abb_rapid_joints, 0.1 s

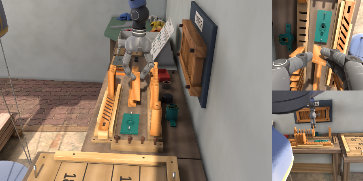R joints 105 26 -120 87 -67 15 -33, 865 -169 193, 0 1 -100, -100 -6 0, 23, tips 0 -23 176, 15 16 176, -15 28 179. Torso joints 818. Base. Camera 909 -1468 698, -3 91 -41, 100 5 4
MoveAbsJ [105.1,26.5,-120.2,87.1,-66.9,14.5,-33.3], vmax, fine, tool0;
g_MoveTo 22.5;
Set_thumb [0.0,-23.2,175.9];
Set_index [15.2,15.8,175.5];
Set_middle [-15.2,27.8,178.6];
Set_torso [818.1];
Set_base [0.0,0.0,0.0];

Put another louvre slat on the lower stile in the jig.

MoveAbsJ [104.4,28.0,-118.1,89.9,-68.4,13.6,-23.1], vmax, fine, tool0;
g_MoveTo 7.6;
Set_thumb [0.0,-14.3,172.8];
Set_index [15.2,16.2,175.2];
Set_middle [-15.2,13.8,174.8];
